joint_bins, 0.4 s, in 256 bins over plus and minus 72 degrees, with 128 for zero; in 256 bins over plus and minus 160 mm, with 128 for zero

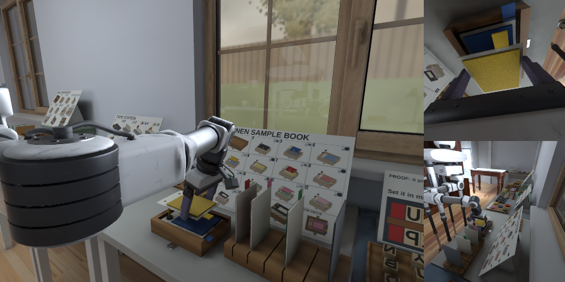R joints 88 90 -91 110 -72 83 -75, 629 -190 87, -2 31 -95, -100 -9 -1, 100. Torso joints 605. Base. Camera 222 -593 392, 74 64 -21, 65 -76 -1

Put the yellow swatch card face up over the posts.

129 128 128 125 127 129 125 222 128 128 128 128
